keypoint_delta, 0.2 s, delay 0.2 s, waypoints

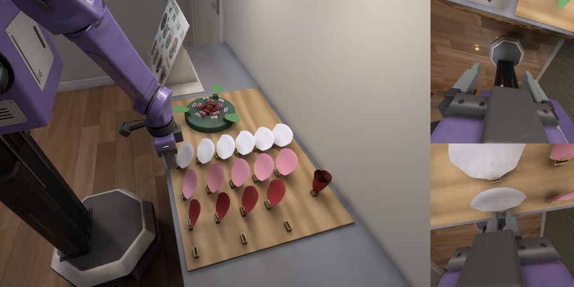R -130 518 449, 5 100 1, 27 0 -96, 18. L -359 299 749, 0 100 0, 30 0 -95, 94. Base. Camera 557, -1 71 71, 100 1 0

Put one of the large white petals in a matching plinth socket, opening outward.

R502500500499500496496500504 L500500499500500501501500501
